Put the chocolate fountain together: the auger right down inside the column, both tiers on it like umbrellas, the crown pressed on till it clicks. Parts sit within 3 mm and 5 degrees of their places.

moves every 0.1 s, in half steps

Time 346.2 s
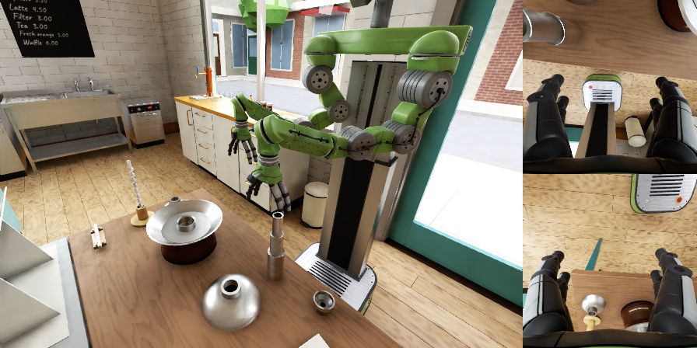C527 R477613519500600500574500433126t518426647i518574647m482574647r482426647e549578521 L507613419500600500426500567126t518574647i518426647m482426647r482574647e580566440

R503498499 L503498499
hold
Re498498499 Le496512498
R504498502 L504500502
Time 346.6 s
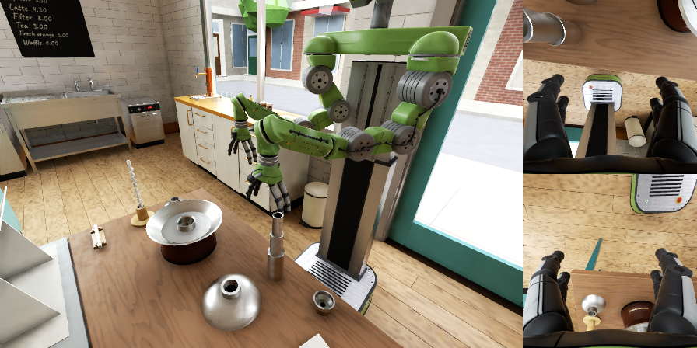C527 R477614519500600500574500433126t518426647i518574647m482574647r482426647e549578521 L507613419500600500426500567126t518574647i518426647m482426647r482574647e579567440

R503498499t500505500i500495500m500495500r500505500 L503498499
Rt500511500i500489500m500489500r500511500 L503496499
Rt500511500i500489500m500489500r500511500
Rt500509499i500489499m500489499r500511499
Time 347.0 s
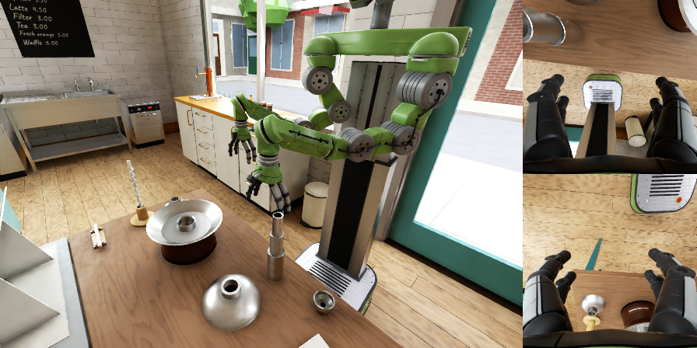C527 R477613519500600500574500433109t518437647i518562647m482562647r482438647e549578521 L507613418500600500426500567126t518574647i518426647m482426647r482574647e579567439

Rt500507500i500489500m500489500r500511500
R504498502t500505500i500489500m500489500r500511500
Rt500506500i500488500m500488500r500512500
Rt500507500i500489500m500489500r500511500
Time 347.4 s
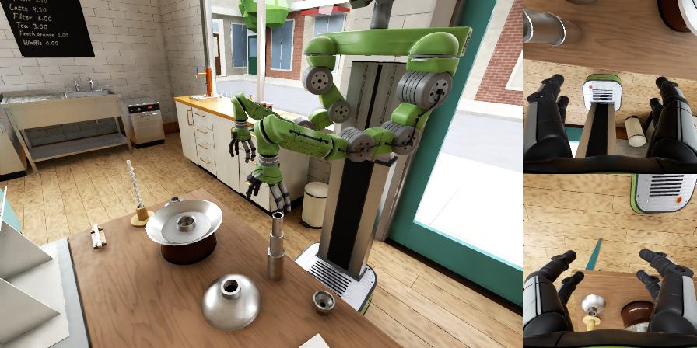C527 R477613519500600500574500433087t518445647i518548647m482548647r482452647e549578521 L507613418500600500426500567126t518574647i518426647m482426647r482574647e579567440

Rt500508500i500496500m500496500r500504500
Rt500508500i500496500m500496500r500504500
Rt500505500i500499500m500499500r500501500
Rt500504500i500486499m500486499r500514499
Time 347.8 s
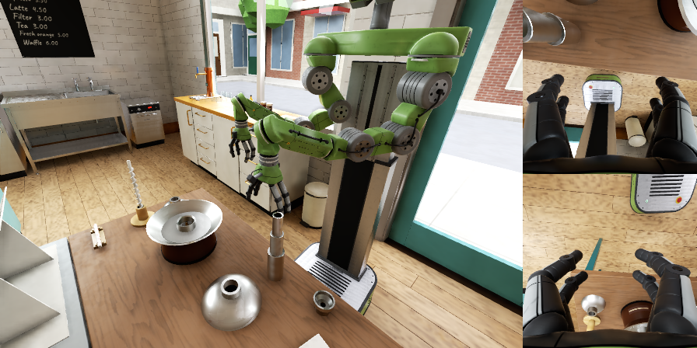C527 R477613519500600500574500433074t518454647i518544647m482544647r482456647e549578521 L507613418500600500426500567126t518574647i518426647m482426647r482574647e579567440

Rt500499500i500499500m500499500r500501500
Rt500501500i500499500m500499500r500501500
Rt500502500i500505500m500505500r500495500
Rt500503500i500503500m500503500r500497500
R503500499 L504498500
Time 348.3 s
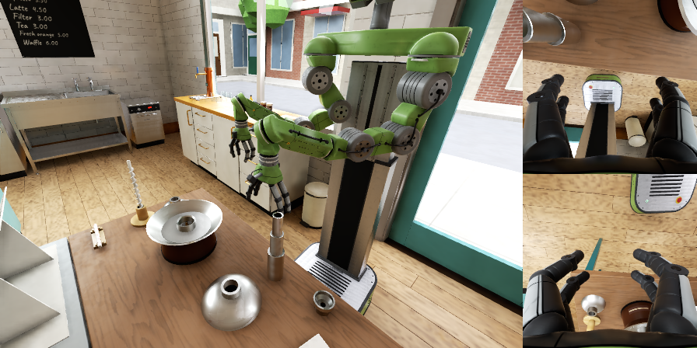C527 R477613519500600500574500433070t518456647i518542647m482542647r482458647e549578521 L507613418500600500426500567126t518574647i518426647m482426647r482574647e579567440

R491514491500488500500 L520500490496496503500
R479534479501472503500e484516497 L542500476495490506500
R469554463501450507500 L566502463492486507500
R466564451501434512500 L585500452489482508500
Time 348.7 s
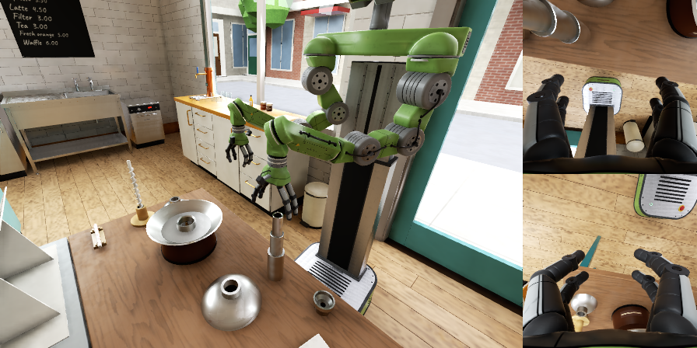C527 R473620515499600500585501448070t518457647i518543647m482543647r482457647e547581520 L514613414496600496422500563126t518574647i518426647m482426647r482574647e587572440

R473560441500426518500 L594502445487480509500
R487550434500424522500e526534497 L596502446485478508500
R503534428502426529500 L596502446486478507500
R516518424502428534500 L594502445484480506500
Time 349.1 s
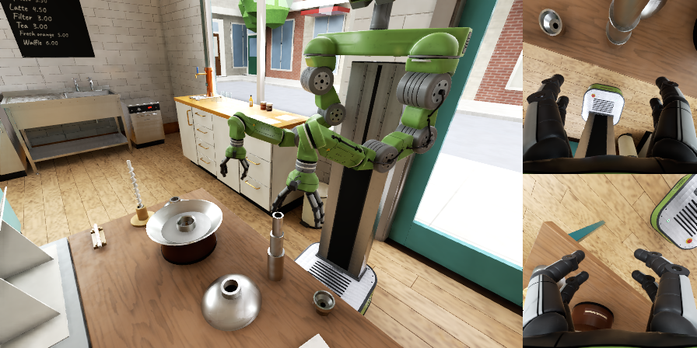C527 R468631501486599498599514498070t518457647i518543647m482543647r482457647e550589519 L533614402491599486414499551126t518574647i518426647m482426647r482574647e604579442

R528506418498432537500 L594502445484480506500
R533502412498432537500 L594502445484478506500
R535498406500434538500 L594504445484478506500
R502500501500500500500 L502500501500500500500
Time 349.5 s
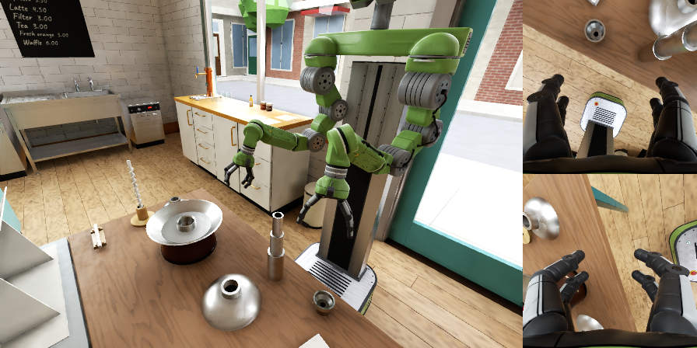C527 R472632486467594489586535538070t518457647i518543647m482543647r482457647e563593523 L549614392488596475408499539126t518574647i518426647m482426647r482574647e618585446

R487500541
L468496516
hold
hold
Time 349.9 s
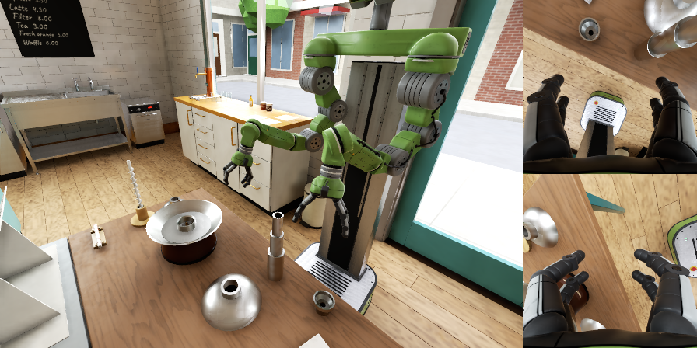C527 R471632488470595490589532533070t518457647i518543647m482543647r482457647e560593522 L546614393489597477409499541126t518574647i518426647m482426647r482574647e615583445

hold
Re498506499
hold
hold
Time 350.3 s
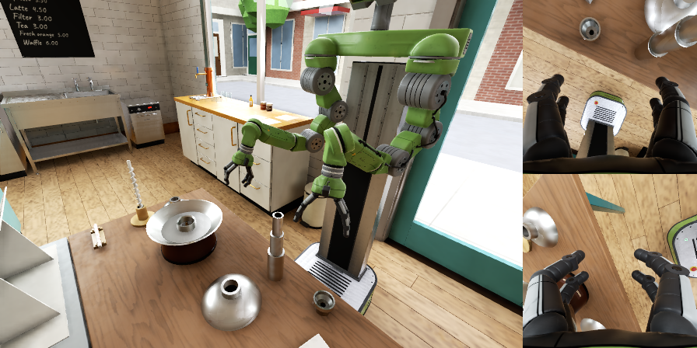C527 R472632488469595490589532533070t518457647i518543647m482543647r482457647e560593522 L547614393488597477409499541126t518574647i518426647m482426647r482574647e615584444

hold
hold
hold
hold
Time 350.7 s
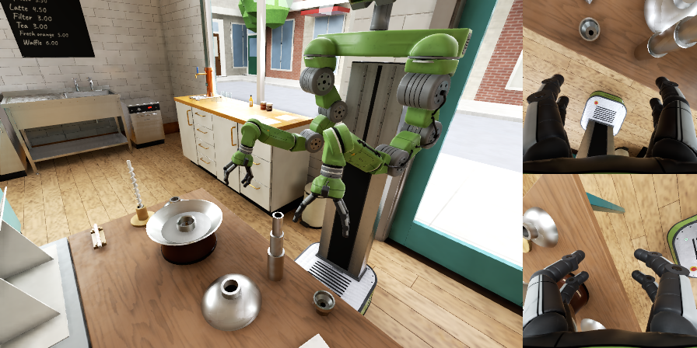C527 R472632488470595490589532533070t518457647i518543647m482543647r482457647e560593522 L547614393489597477409499541126t518574647i518426647m482426647r482574647e615584444

hold
hold
hold
hold
R501508478501490507500e509494504 L520500485497496501500e512494503
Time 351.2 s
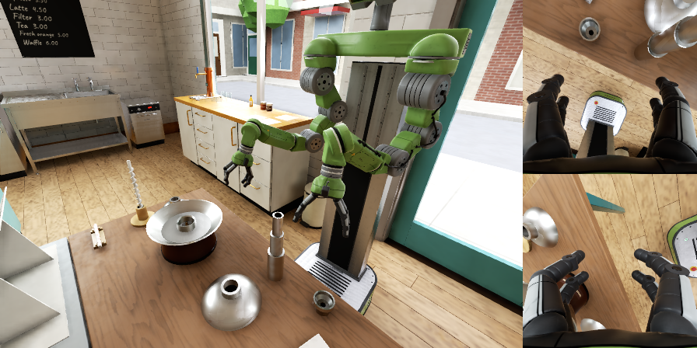C527 R471632488469595490589532533070t518457647i518543647m482543647r482457647e560593522 L547614393489597477409499541126t518574647i518426647m482426647r482574647e615584444

R503518455500478513500e507492503 L540502466495490502500e522500504
R508524442500470518500 L561502449492486503500
R509524438500468522500 L573506439491484505500
R510522436501466522500 L578504433489482504500
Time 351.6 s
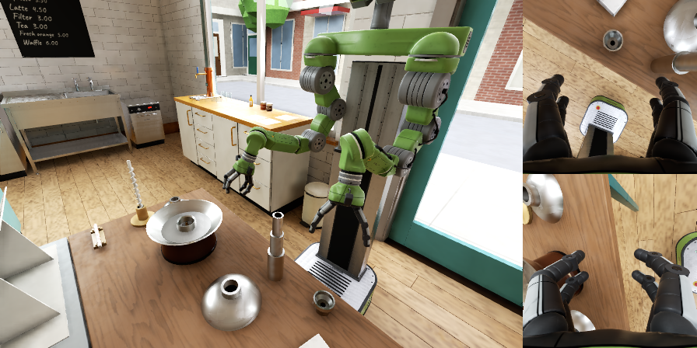C527 R472636477461591485577541549070t518457647i518543647m482543647r482457647e562594523 L558615383489595472406498533126t518574647i518426647m482426647r482574647e620585446

R514520438501466521500 L579504431488480501500
R515516441501466521500 L578506433488480501500
R517514441501466521500 L578504433488482501500
R520512443503466521500 L580504434488482501500
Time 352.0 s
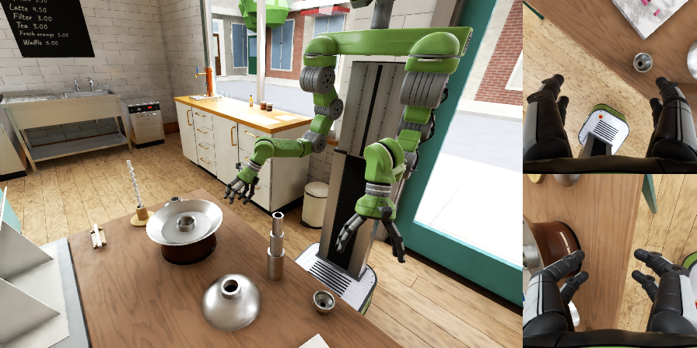C527 R475640463453585476554550568070t518457647i518543647m482543647r482457647e564596525 L576616367492592463402499518126t518574647i518426647m482426647r482574647e625587446

R525510443503466521500 L578504433489480499500
R528508445503466521500 L578506433489480499500
R529508447503466521500 L578504433487482498500
R533506449503466521500 L577504435487482498500
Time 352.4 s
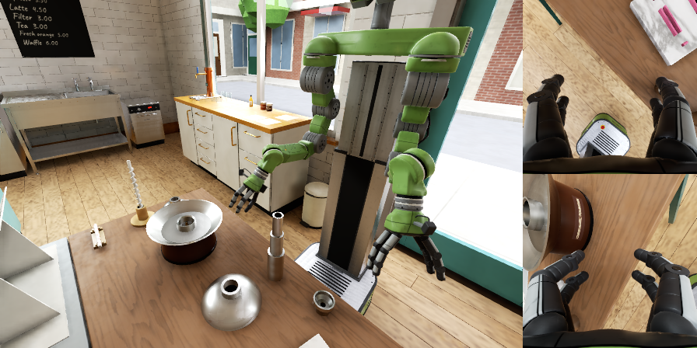C527 R480642451447578467528553580070t518457647i518543647m482543647r482457647e565597528 L592618352497589455400499505126t518574647i518426647m482426647r482574647e626589444

R535504450504466520500 L571502438487482498500
R536504451504468520500 L557502450489486499500
R537502454503468521500 L540502466494490499500
R541500455503468521500 L521500483496494498500
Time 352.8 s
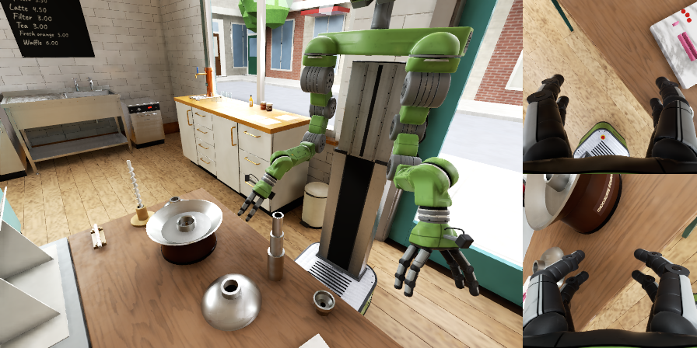C527 R487643440445571457501552585070t518457647i518543647m482543647r482457647e565598530 L603618342501587451400499496126t518574647i518426647m482426647r482574647e627591441

R543500456503466521500 L509498495
R544498454503468521500
R545498457505468522500
R545496457504470524500
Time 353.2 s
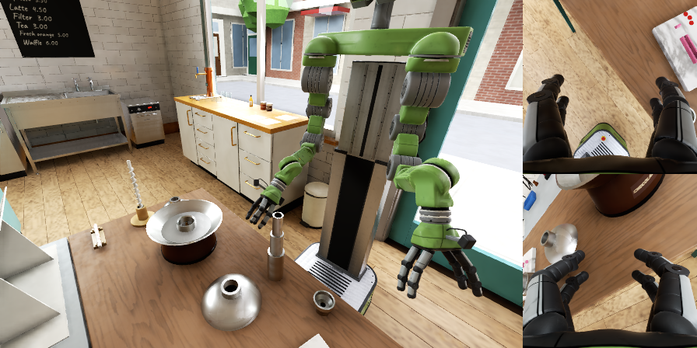C527 R496642430445564447473547584070t518457647i518543647m482543647r482457647e565599532 L603618342502587450400500495126t518574647i518426647m482426647r482574647e627591441

R543494456501470525500
R542492453501470525500
R540490453501472527500
R538490452498474528500
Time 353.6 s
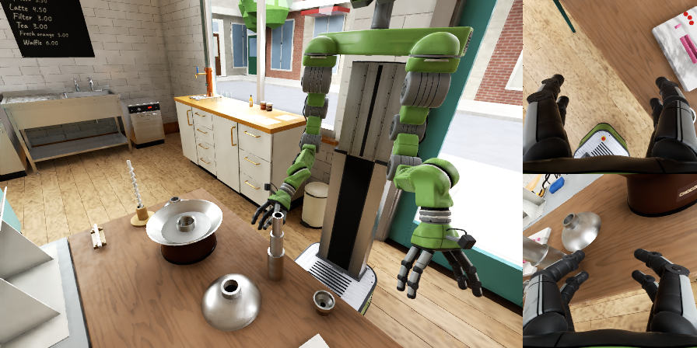C527 R505641419445554437449538577070t518457647i518543647m482543647r482457647e563600532 L603618342502587450400500495126t518574647i518426647m482426647r482574647e627591441

R539490454495474529500
R537484454494474531500
R535484454494478531500
R530480455492480531500
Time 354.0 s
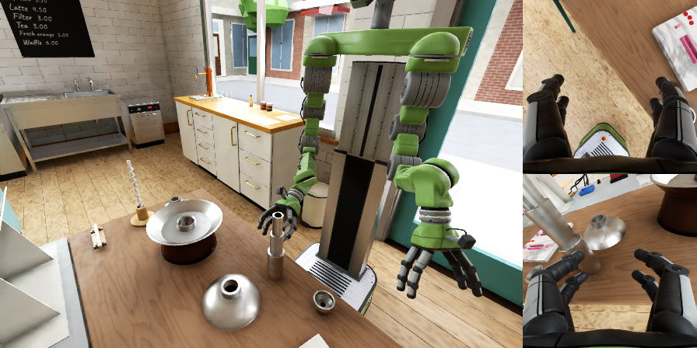C527 R512637409446540426430526566070t518457647i518543647m482543647r482457647e561602531 L603618342502587450400500495126t518574647i518426647m482426647r482574647e627591441

R529480458489482532500
R526478459489484532500
R525474461486484533500
R523472465486488533500
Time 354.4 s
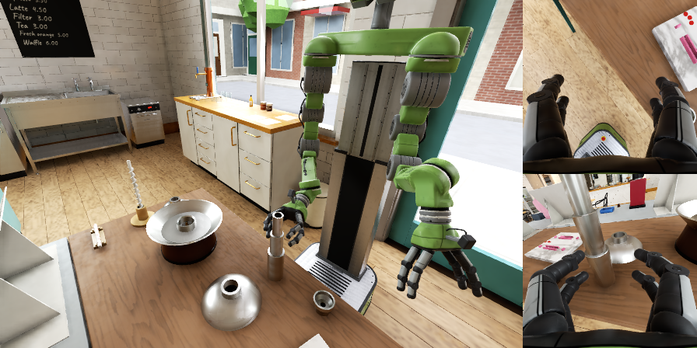C527 R517632400448521417418513555070t518457647i518543647m482543647r482457647e560604527 L603618342502587450400500495126t518574647i518426647m482426647r482574647e627591441

R519472469484490534500
R515470474483492532500
R514472480485494528500
R508480488490496517500
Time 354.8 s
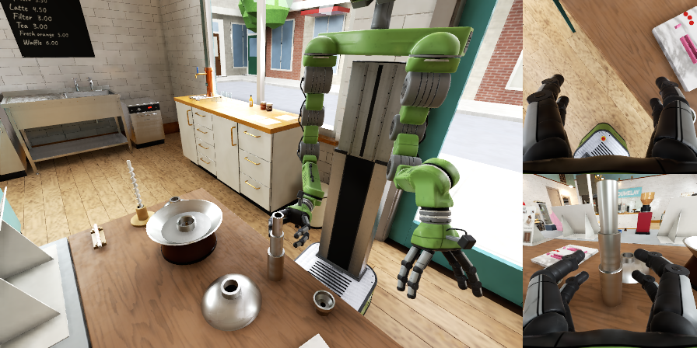C527 R520626394449501414414500551070t518457647i518543647m482543647r482457647e559607523 L603618342502587450400500495126t518574647i518426647m482426647r482574647e627591441

hold
hold
R500498504
hold
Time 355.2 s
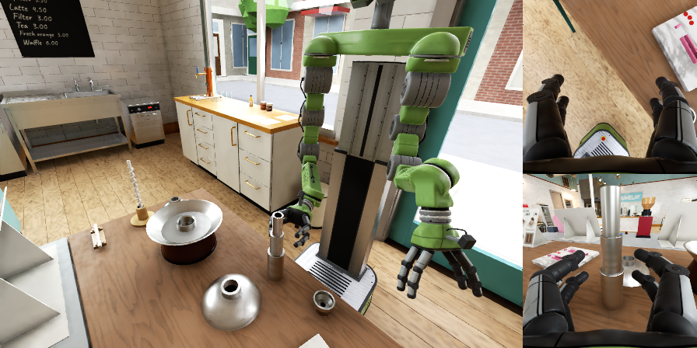C527 R520626394450500414414500550070t518457647i518543647m482543647r482457647e559608523 L603618342502587450400500495126t518574647i518426647m482426647r482574647e627591441

hold
R501498503
R500496504 L500498504
hold
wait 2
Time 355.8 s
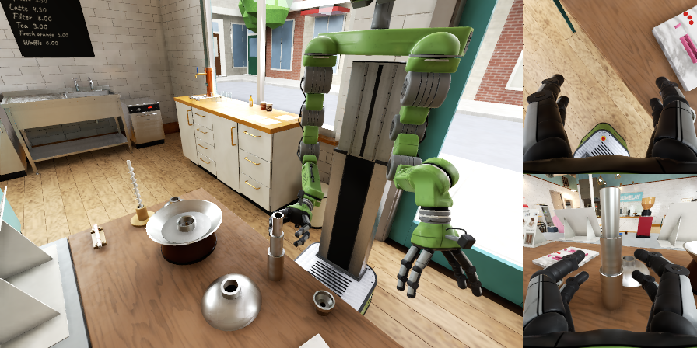C527 R520625394450500414414500550070t518457647i518543647m482543647r482457647e559608523 L603618342502587450400500495126t518574647i518426647m482426647r482574647e627591441

R492500489t500505500i500495500m500495500r500505500
R484500477498502499500
R480498468t500505500i500495500m500495500r500505500
R480498468t500505500i500495500m500495500r500505500
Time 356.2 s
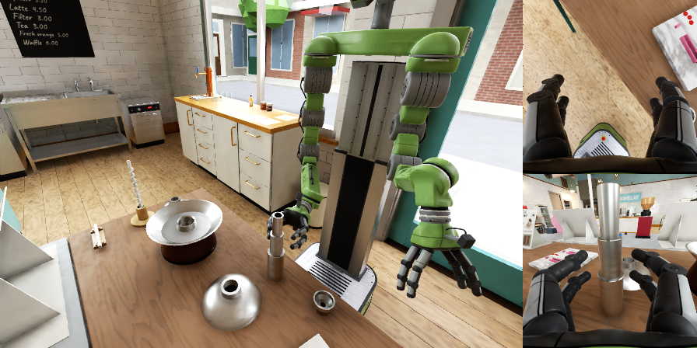C527 R517626390449500414414500551061t518462647i518539647m482539647r482461647e559608519 L603618342502587450400500495126t518574647i518426647m482426647r482574647e627591441

R481498471t500505500i500495500m500495500r500505500
R486500478t500505500i500495500m500495500r500505500
R492500489t500505500i500495500m500495500r500505500
Rt500505500i500495500m500495500r500505500
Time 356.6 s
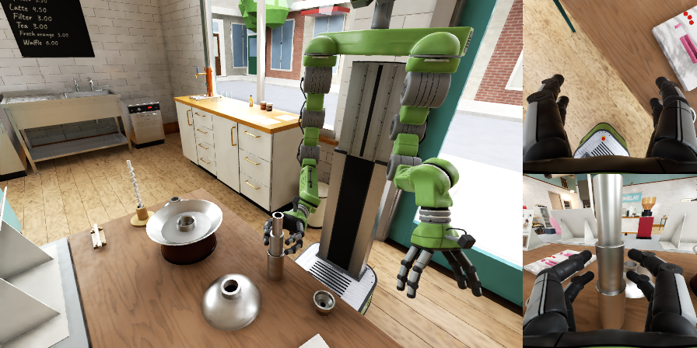C527 R514625385449500414414500551049t518468647i518533647m482533647r482467647e558608513 L603618342502587450400500495126t518574647i518426647m482426647r482574647e627591441

R501498503t500505500i500495500m500495500r500505500
R501498503t500505500i500495500m500495500r500505500
Rt500506500i500495500m500495500r500505500
Rt500506500i500495500m500495500r500505500
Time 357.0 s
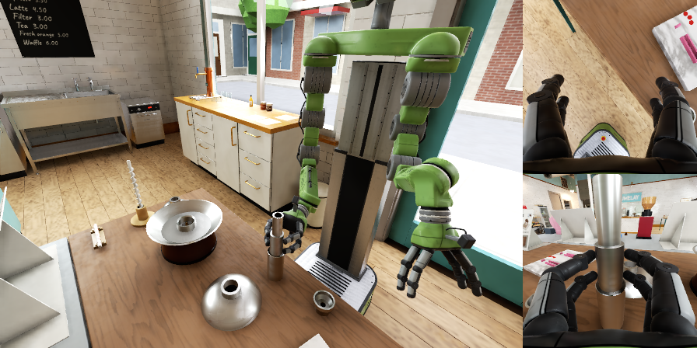C527 R514625385449500414414500551038t518474647i518527647m482528647r482473647e558607513 L603618342502587450400500495126t518574647i518426647m482426647r482574647e627591441

Rt500501500i500495500m500495500r500505500
Rt500502499i500498499m500498499r500501499
Rt500514495i500482494m500482494r500517494
Rt500526489i500466485m500466485r500534485
R499494502t500534484i500456476m500456476r500544476
R496474505t500532485
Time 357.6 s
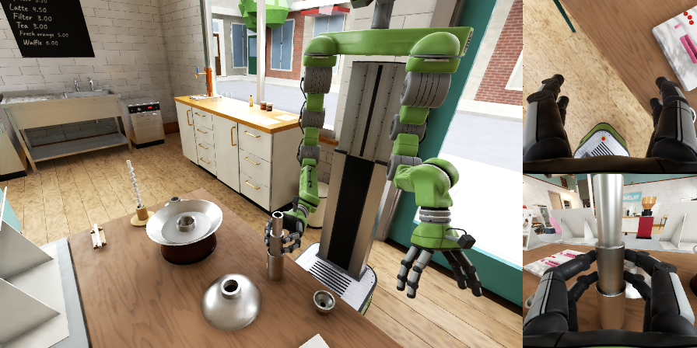C527 R514625385449500414414500551032t518477646i518525646m482525646r482477646e558607513 L603618342502587450400500495126t518574647i518426647m482426647r482574647e627591441

R486448507500504500500r500542478
R464424512499508502500r500541478
R440420520499514502500
R424422526498516499500
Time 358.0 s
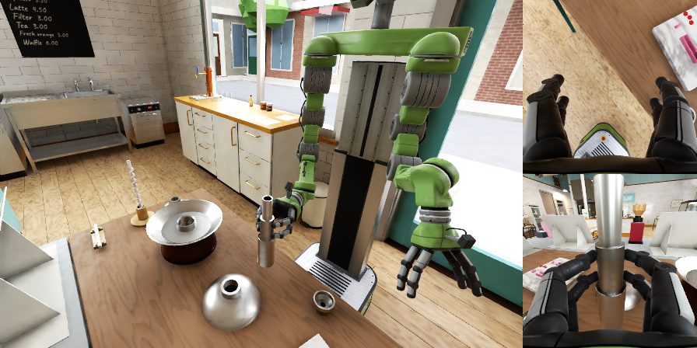C527 R504611388443500418418500557032t518477646i518525646m482525646r482477646e558605515 L603618342502587450400500495126t518574647i518426647m482426647r482574647e627591441

R418426528498518499500
R415432531499520502500
R414436532499520502500
R413440534500520500500
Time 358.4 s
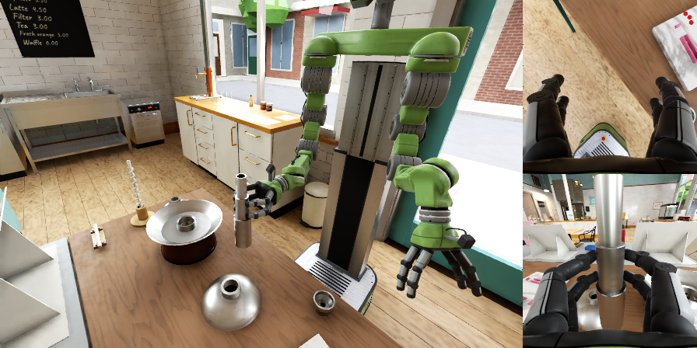C527 R486598394433500426426500567032t518477646i518525646m482525646r482477646e556601513 L603618342502587450400500495126t518574647i518426647m482426647r482574647e627591441

R412444536500522500500
R411452540500524500500
R407458542499524502500
R406466544499524502500
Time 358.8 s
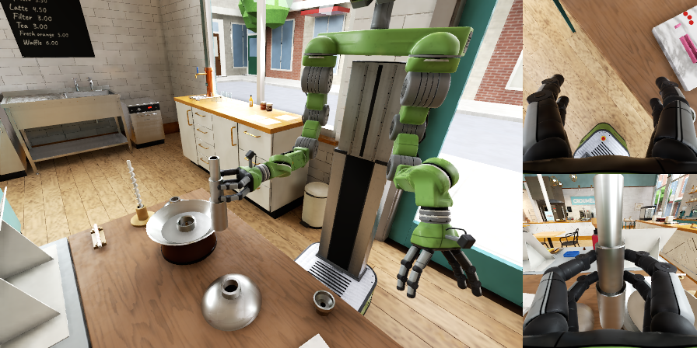C527 R467589403422500438438500578032t518477646i518525646m482525646r482477646e553598510 L603618342502587450400500495126t518574647i518426647m482426647r482574647e627591441

R405472546500524500500
R404484548498524499500
R405494550500526500500
R411508549500524500500
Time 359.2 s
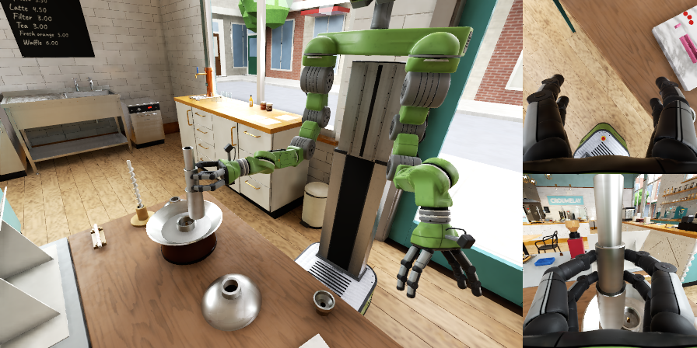C527 R446587413412500452452500588032t518477646i518525646m482525646r482477646e548596505 L603618342502587450400500495126t518574647i518426647m482426647r482574647e627591441

R421518545500522500500
R447530532500516500500
R476534518
R495524506
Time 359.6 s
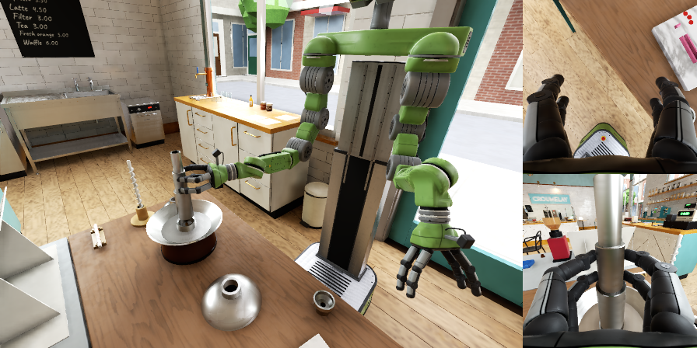C527 R436594418408500460460500592032t518477646i518525646m482525646r482477646e544597503 L603618342502587450400500495126t518574647i518426647m482426647r482574647e627591441

R501506503499502502500
hold
L502498501
hold
R501504498
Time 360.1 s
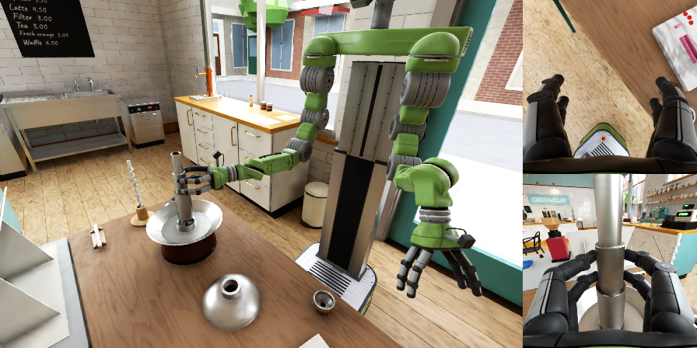C527 R436594418408500461461500592032t518477646i518525646m482525646r482477646e543598503 L603618342502587450400500495126t518574647i518426647m482426647r482574647e627591441

R499512497501498498500
R499520497
R500522500
R501526503
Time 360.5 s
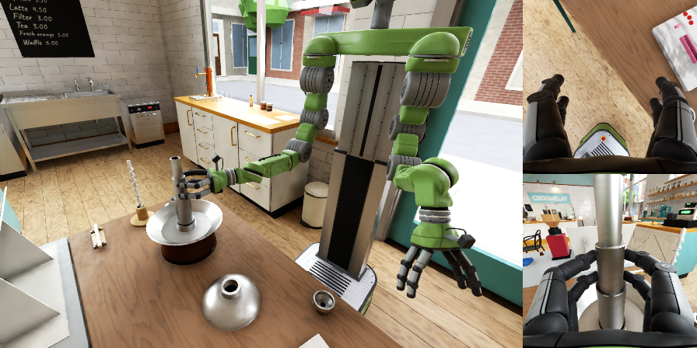C527 R436598417408501460460500592032t518477646i518525646m482525646r482477646e543598502 L603618342502587450400500495126t518574647i518426647m482426647r482574647e627591441

R503526504
R503522504
R502516501
R502510501
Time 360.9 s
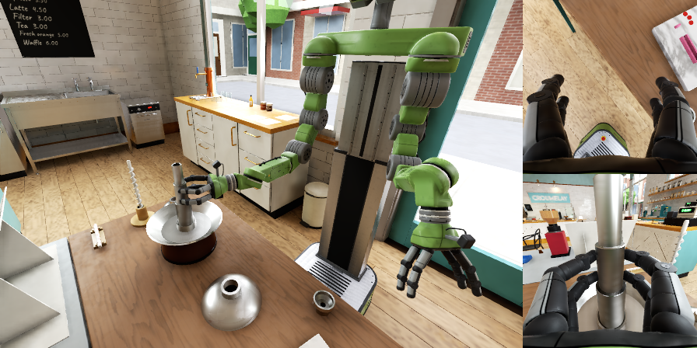C527 R436604418408501460460500592032t518477646i518525646m482525646r482477646e543600502 L603618342502587450400500495126t518574647i518426647m482426647r482574647e627591441

hold
hold
hold
R501498503t500524490i500465485m500466485r500533485
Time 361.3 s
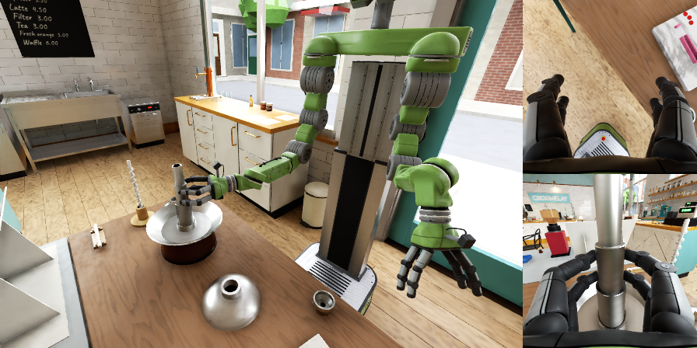C527 R436604418408501460460500592032t518477646i518525646m482525646r482477646e543600502 L603618342502587450400500495126t518574647i518426647m482426647r482574647e627591441

R501496503t500508498i500487497m500487497r500512497
Rt500499500i500500501m500500501r500500501
Rt500499500i500501500m500501500r500499500
Rt500499499i500501499m500501499r500499499
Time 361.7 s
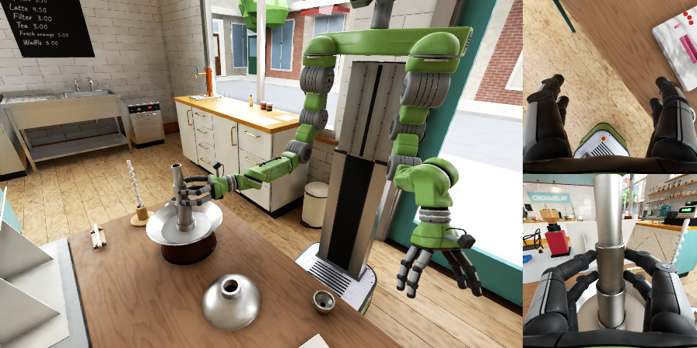C527 R436604418408501460460500592037t518474646i518527647m482528647r482474647e543600502 L603618342502587450400500495126t518574647i518426647m482426647r482574647e627591441

Rt500499499i500501499m500501499r500499499
Rt500494500i500505500m500505500r500494500
Rt500487500i500512500m500512500r500487500
Rt500484500i500515500m500515500r500484500
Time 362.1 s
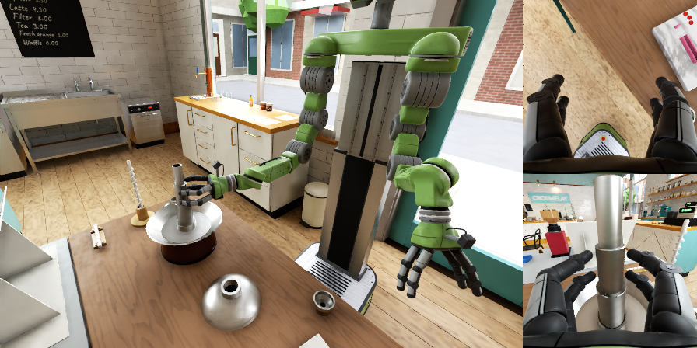C527 R436604418408501460460500592054t518465646i518535647m482535647r482466646e543600502 L603618342502587450400500495126t518574647i518426647m482426647r482574647e627591441

Rt500489500i500511500m500511500r500488500
hold
L501498503
R508498506t500504500i500496500m500496500r500505500
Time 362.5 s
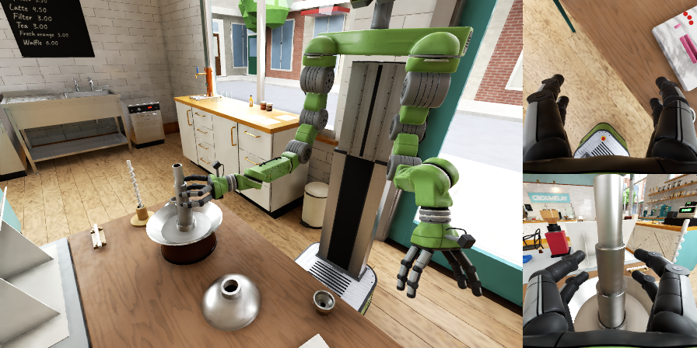C527 R436604418408501460460500592069t518457646i518543647m482543646r482458646e543600502 L603618342502587450400500495126t518574647i518426647m482426647r482574647e627591441

R527498517t500506500i500495500m500495500
R545498537500504500500i500495500m500495500
R543496564500508500500t500505500i500492499m500492499r500508499
R522494584499514502500t500500501i500499500m500499500r500501500
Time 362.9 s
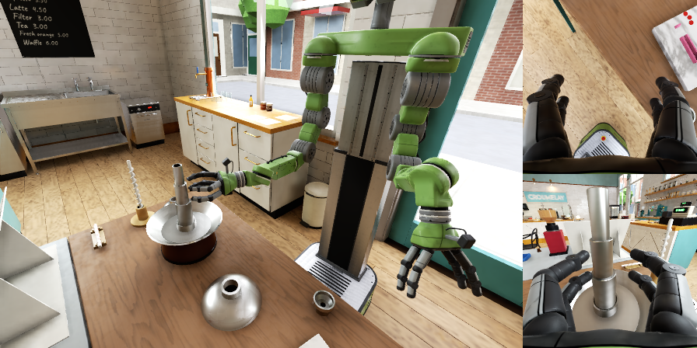C527 R444603427407501463463500593055t518464646i518535646m482535646r482465646e549601509 L603618342502587450400500495126t518574647i518426647m482426647r482574647e627591441

R490492591499518502500
R457490581499520502500i500502501m500502501
R425490566500522500500
R405492550500522500500
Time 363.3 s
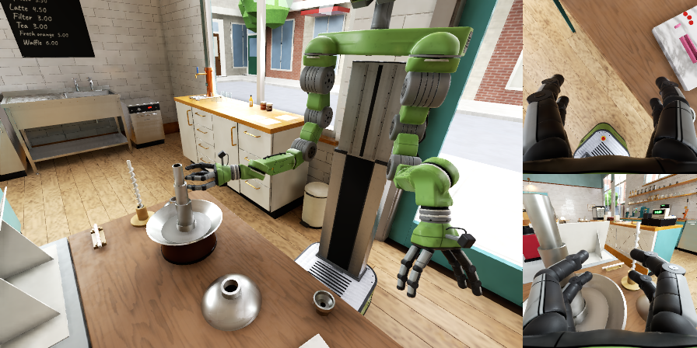C527 R433602443403500476476500597059t518462647i518537647m482537647r482463646e550601512 L603618342502587450400500495126t518574647i518426647m482426647r482574647e627591441

R396490537498522499500t500501500
R395490530498520499500
R391488524500518500500
R391488519500518500500
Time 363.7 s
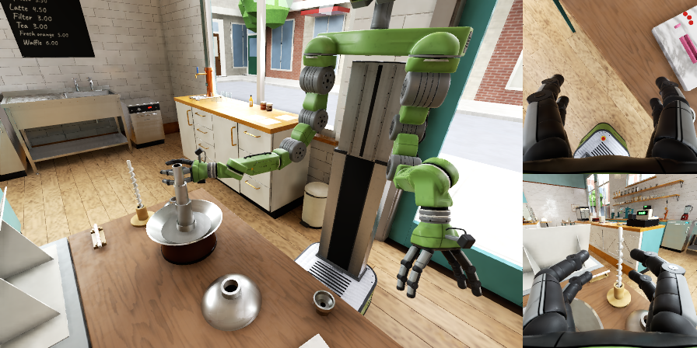C527 R411600449401500490490500599058t518463647i518537647m482537647r482463646e536598504 L603618342502587450400500495126t518574647i518426647m482426647r482574647e627591441

R393488516500516500500
R402490511500516500500
R421492507501512498500
R445492503501508498500
